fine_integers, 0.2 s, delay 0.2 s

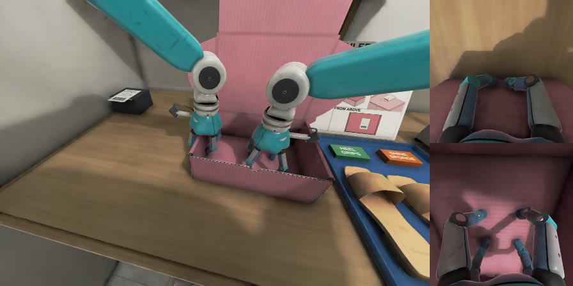R 442 -60 15, 0 1 -100, -70 72 1, 68, tips 0 -40 123, 40 0 123, 0 42 123, -40 0 123. L 462 109 24, 0 7 -100, 73 69 5, 13, tips 0 15 119, 15 0 119, 0 -12 117, -12 0 117. Base. Head 12 41. Camera 155 17 321, 74 15 -66, 20 -98 0
44160,-5971,1519,11831,-29102,-106,6825,0,-4004,12297,3991,0,12303,0,4161,12340,-4001,0,12320,46208,10941,2368,-12299,-28634,-988,1316,0,1498,11866,1510,0,11863,0,-1157,11687,-1174,0,11672,0,0,0,2015,7204

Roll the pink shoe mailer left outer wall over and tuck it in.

43887,-6036,-182,11806,-29080,-15,6764,0,-4028,12300,4080,0,12452,0,4062,12341,-5040,0,12466,46183,10830,955,-12279,-28578,-911,54,0,1240,11757,709,0,11512,0,-769,11529,-925,0,11572,7,1,0,2013,7204
